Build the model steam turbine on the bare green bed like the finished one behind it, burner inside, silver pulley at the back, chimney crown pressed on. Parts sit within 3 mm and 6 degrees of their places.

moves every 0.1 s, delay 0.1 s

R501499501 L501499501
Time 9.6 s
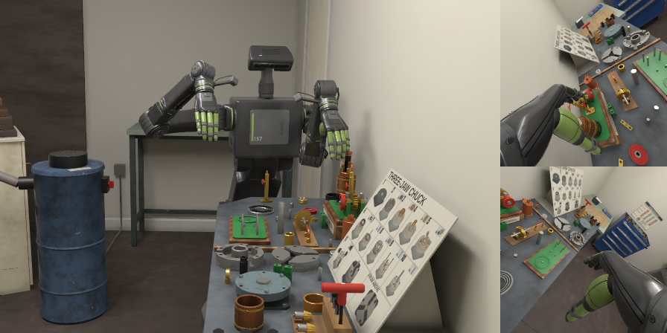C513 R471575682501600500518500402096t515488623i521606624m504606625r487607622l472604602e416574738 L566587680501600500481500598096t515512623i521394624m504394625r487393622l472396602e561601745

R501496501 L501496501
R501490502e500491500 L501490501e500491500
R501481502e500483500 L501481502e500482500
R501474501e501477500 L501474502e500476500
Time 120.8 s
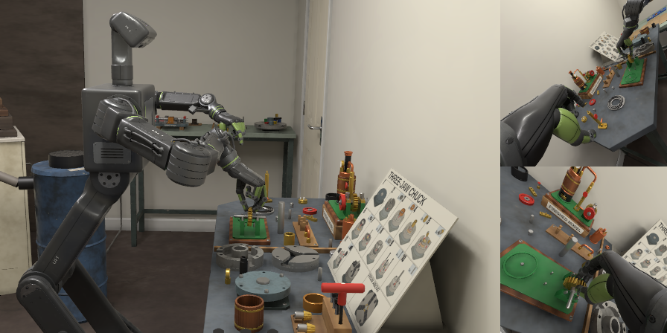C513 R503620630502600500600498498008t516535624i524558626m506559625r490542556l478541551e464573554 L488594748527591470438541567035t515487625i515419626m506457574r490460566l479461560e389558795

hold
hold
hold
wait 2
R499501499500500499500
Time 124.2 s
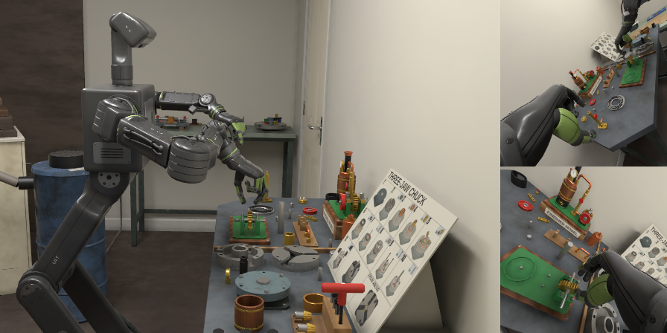C513 R502613630504600500600496498027t515524625i523572627m506560622r490540566l479539560e464571553 L488594748527591470438541567035t515487625i515419626m506457574r490460566l479461560e389558795

Rt501470497i495529496m500488461
Rt501480496i494517496m501499474
Rm501501488
hold
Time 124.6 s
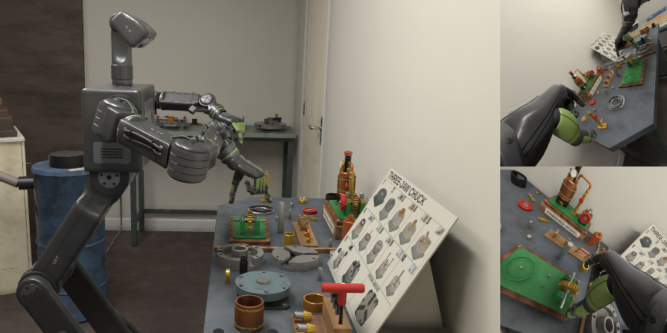C513 R502613630504600500600496498069t515491624i517605624m506544578r490540566l479539560e464571553 L488594748527591470438541567035t515487625i515419626m506457574r490460566l479461560e389558795

hold
hold
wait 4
R500488500500501500500t500518502i500488502e504491501
R504478503500504500500
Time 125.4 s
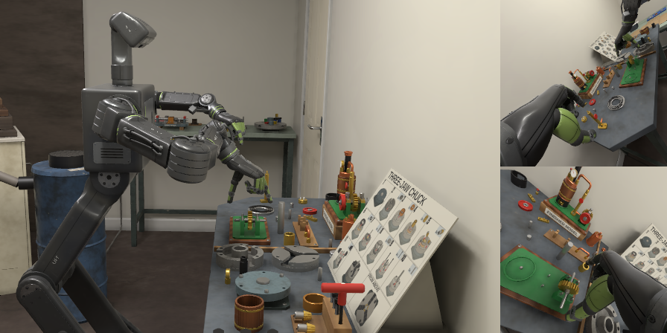C513 R502613630503600500600497498071t515488623i515606624m506543575r490540566l479539560e464571553 L488594748527591470438541567035t515487625i515419626m506457574r490460566l479461560e389558795

R517483514500513500500t500516501i500487501
R531495526500522500500t500510500i500489500
R538504533500526500500t500505500i500490500e539504558
R540508534501528500500t500506500i500497500m500500499e534493559
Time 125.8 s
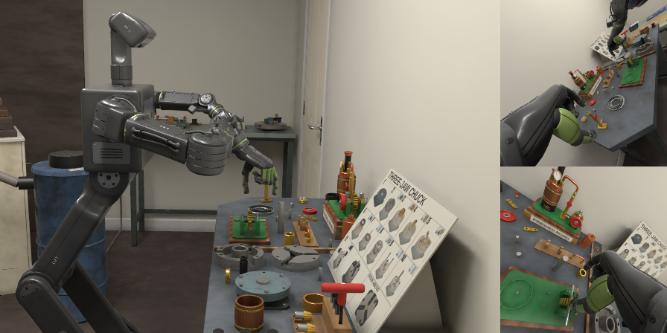C513 R511608638503600500597497476043t515508625i515588626m506543575r490540566l479539560e474569564 L488594747527591470438541567035t515487625i515419626m506457574r490460566l479461560e389558795

R540509533501529500500t500510499i500495500m500500497r500500498l500501498e529483560
R539508531500528500500t500501500i500499500m500500499r499500500l500501500e524475563
R537508529500526500500t500503500i500493500m500500499r500500499l500500499e517479562
R535506527501524499500t500495500i500500499m500500502r500500501l500500501e510490560
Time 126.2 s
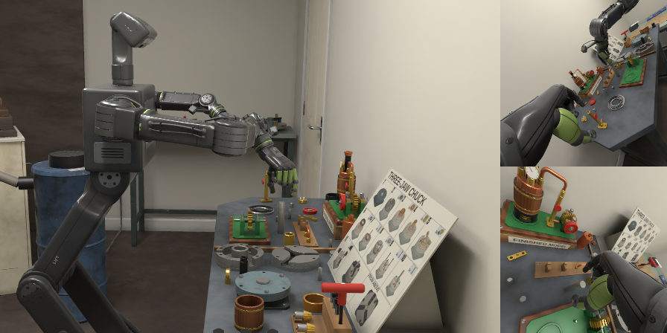C513 R529612653501600500579499438034t515514624i515583626m506543573r490540565l478539559e486563591 L488594748527591470438541567035t515487625i515419626m506457574r490460566l479461560e389558795

R529505523501521499500i500501500e504501554
R523504517501516500500m500500501e500503544
R515504511501511500500i500501500
R509502506501507499500
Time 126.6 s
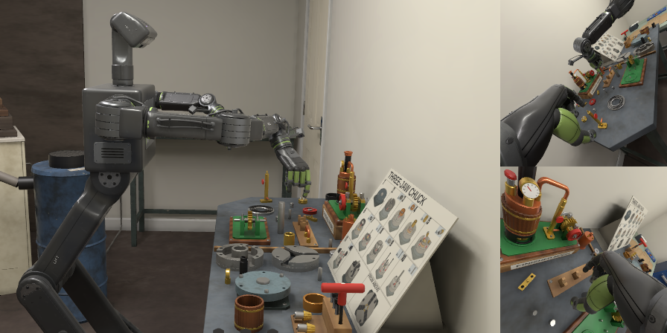C513 R540615663500600500559500419038t515511624i515584626m506543574r490540566l478539559e488561614 L488594748527591470438541567035t515487625i515419626m506457574r490460566l479461560e389558795

R503500502
R500499500
hold
R499499499500500500500
hold
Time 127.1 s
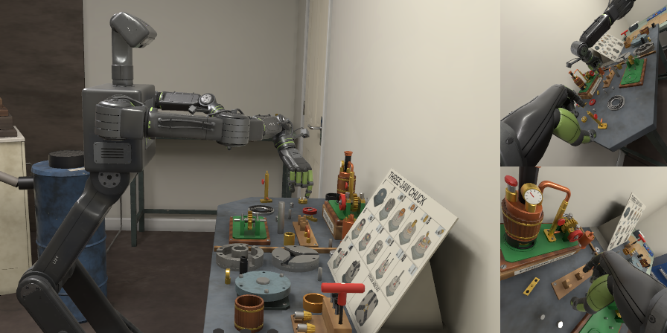C513 R542616664501600501555500417038t515511624i515583625m506544574r490540566l478539559e488561619 L488594747527591470438541567035t515487625i515419626m506457574r490460566l479461560e389558795

hold
B506507500
B516519500
B525530500
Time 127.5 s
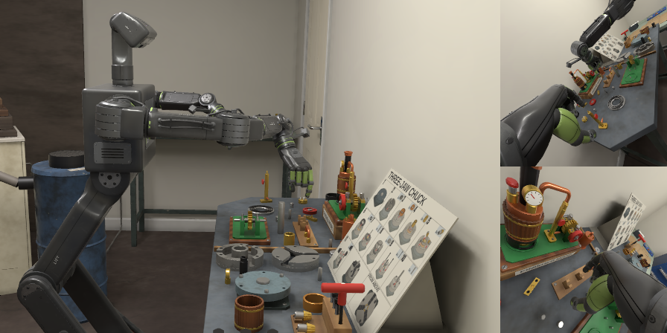C513 R542615665501600501555500416038t515511624i515583625m506544574r490540566l478539559e488561620 L489593748527591470438541567035t515487625i515419626m506457574r490460566l479461560e390558796

B528535500
B526532500
B518522500
hold
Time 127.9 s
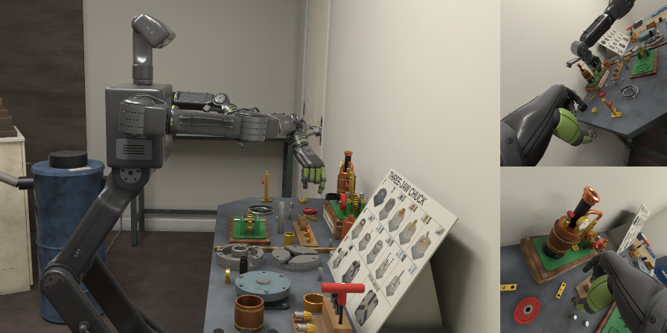C513 R555617682500600500555500417038t515511624i515583625m506543574r490540566l478539559e499561634 L502595765527591469438541567035t515487625i515419626m506457574r490460566l479461560e401558810

hold
hold
hold
hold
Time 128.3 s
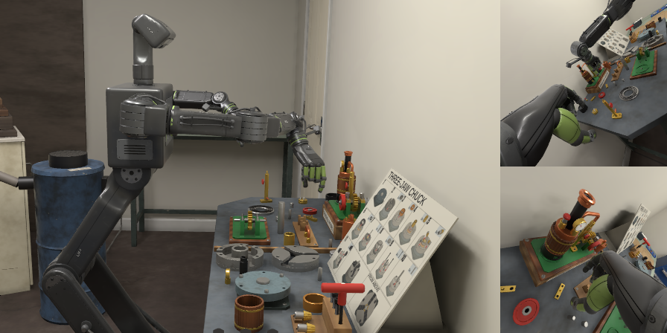C513 R554615679501600501555500416038t515511624i515583625m506543574r490540566l478539559e501561633 L500593762528591470438540568035t515487625i515419626m506457574r490460566l479461560e402558811

hold
hold
hold
hold
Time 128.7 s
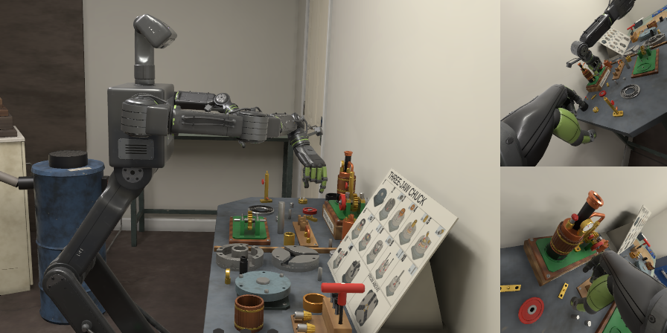C513 R555616682501600500555500417038t515511624i515583625m506543574r490540566l478539559e501561636 L502594765527591469438541567035t515487625i515419626m506457574r490460566l479461560e403558812

hold
hold
R499501501
R499516500
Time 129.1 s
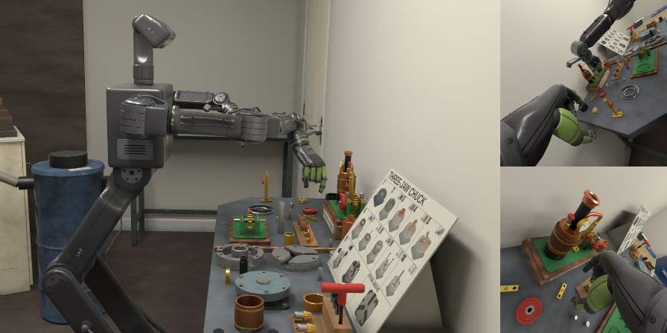C513 R555616681501600501555500416038t515511624i515583625m506543574r490540566l478539559e501561635 L501594764527591470438541567035t515487625i515419626m506457574r490460566l479461560e402558812

R498531499
R497534498
R498528499
R499519499
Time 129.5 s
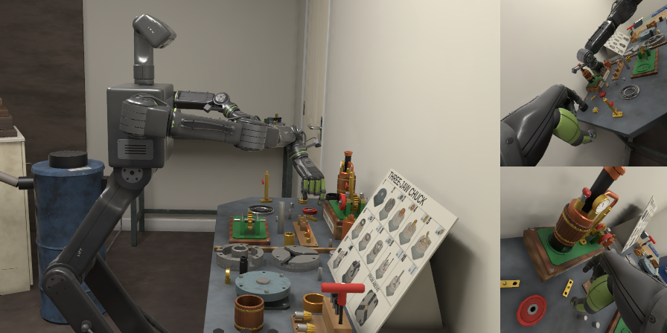C513 R554628681501600500555500416038t515511624i515583625m506543574r490540566l478539559e500567636 L501594764527591470438541567035t515487625i515419626m506457574r490460566l479461560e402558812

R499511499
R499504498
hold
hold
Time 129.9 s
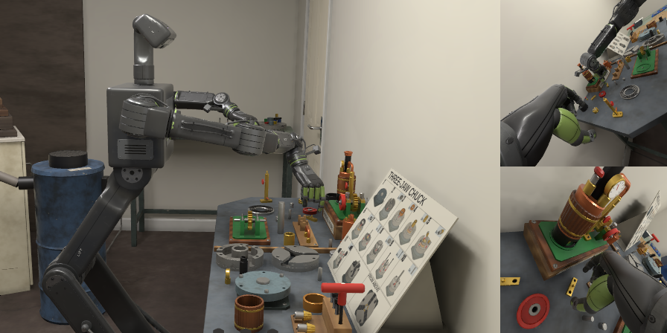C513 R554632681501600501555500416038t515511624i515583625m506543574r490540566l478539559e499571637 L501594764527591470438541567035t515487625i515419626m506457574r490460566l479461560e402558812

hold
hold
R499506500
R500513501
R500516501
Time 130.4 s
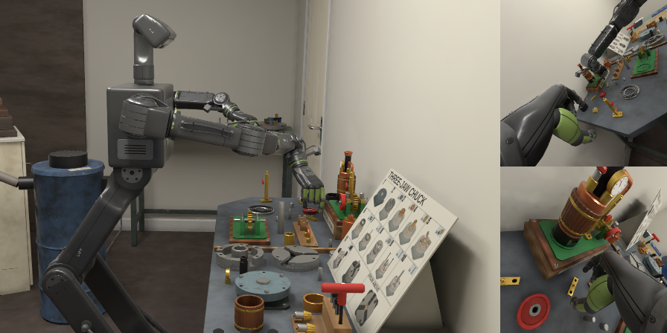C513 R554634681501600501555500416038t515511624i515583625m506543574r490540566l478539559e499572637 L501594764527591470438541567035t515487625i515419626m506457574r490460566l479461560e402558812

R499514500
R499510500
R499505499
R499502499
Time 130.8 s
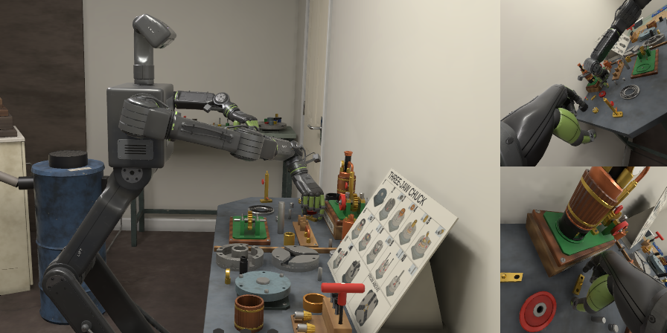C513 R555640681501600501555500416038t515511624i515583625m506543574r490540566l478539559e498575639 L501594764527591470438541567035t515487625i515419626m506457574r490460566l479461560e402558812

R499500499501500500500
R499499499
hold
hold
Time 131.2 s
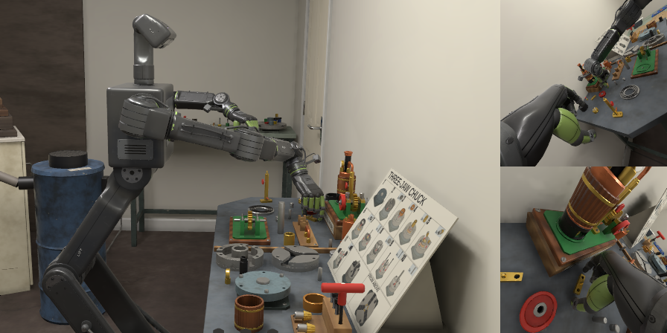C513 R555641681501600501555501416038t515511624i515583625m506543574r490540566l478539559e498576639 L501594764527591470438541567035t515487625i515419626m506457574r490460566l479461560e402558812

R498500499
R498501499
R499501499
hold
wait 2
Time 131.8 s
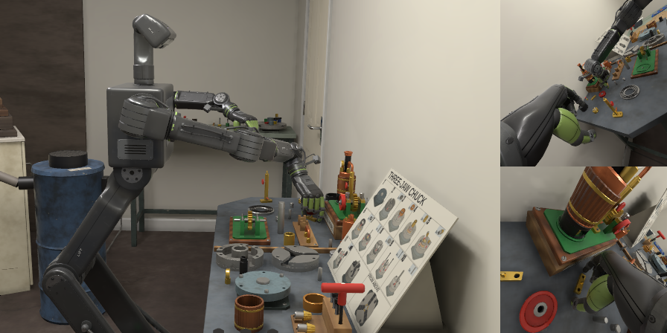C513 R555641681501600501555501416038t515511624i515583625m506543574r490540566l478539559e498576639 L501594764527591470438541567035t515487625i515419626m506457574r490460566l479461560e402558812

hold
R499497498t500506500i500494500
R499496498
R499496498
Rt500504500i500495500
Ri500496500
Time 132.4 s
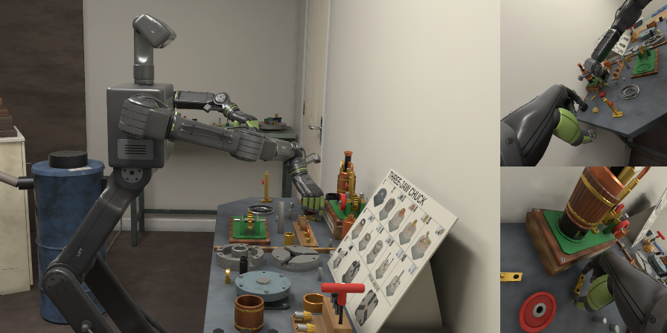C513 R555640681501600501555501416030t515516624i515578625m506543574r490540566l478539559e498575639 L501594764527591470438541567035t515487625i515419626m506457574r490460566l479461560e402558812

Rt500503500i500496500
Rt500503500i500496500
Rt500504500i500496500
Rt500501500i500499500
Rt500505499i500495499m500500498r500500499l501500499
Rt500506499i501493499m500500497r500500497l501500497
Rt500508499i501492499m500500497
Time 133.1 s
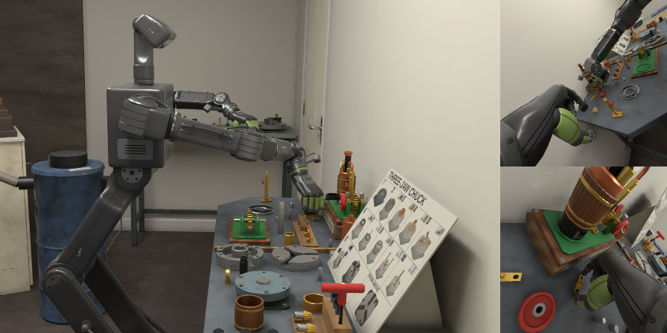C513 R555640681501600501555501416025t515519624i515574625m506543574r490540566l478539559e498575639 L501594764527591470438541567035t515487625i515419626m506457574r490460566l479461560e402558812

Rm500500497r500500497
Rm500500497r500500497l500500498
Rm500500497l500500498
Rt501507499i500493499m500500497r500500497l500500498
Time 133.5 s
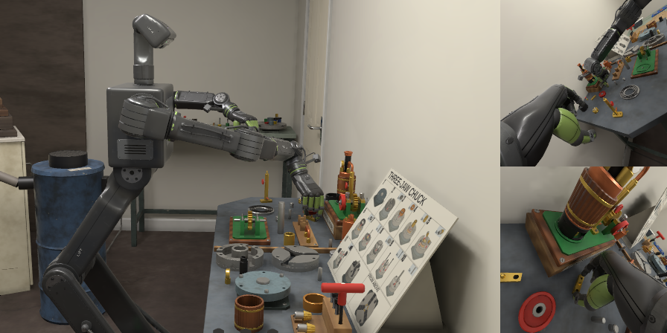C513 R555640681501600501555501416022t515521624i516571625m506543570r490540562l479539556e498575639 L501594764527591470438541567035t515487625i515419626m506457574r490460566l479461560e402558812

hold
Rt500507499i500493499m500500497r500501498l500501498
R499500499
R498490499
